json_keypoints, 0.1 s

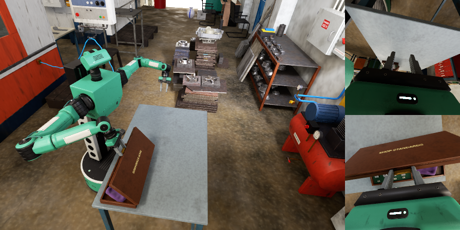R 495 -373 999, 37 10 -92, 26 -97 0, 50. L 401 422 952, 15 -57 -81, 97 26 0, 41. Base. Camera 1045 -1007 1899, -28 74 -62, 92 38 4
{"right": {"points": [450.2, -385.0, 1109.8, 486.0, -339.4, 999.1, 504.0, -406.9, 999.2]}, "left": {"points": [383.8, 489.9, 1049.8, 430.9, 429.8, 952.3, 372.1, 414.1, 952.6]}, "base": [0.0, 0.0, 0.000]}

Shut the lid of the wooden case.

{"right": {"points": [414.3, -396.5, 1075.4, 455.5, -353.1, 966.9, 471.5, -412.8, 966.7]}, "left": {"points": [384.4, 489.7, 1049.6, 431.5, 429.7, 952.1, 372.7, 414.0, 952.4]}, "base": [0.1, -0.1, 0.000]}
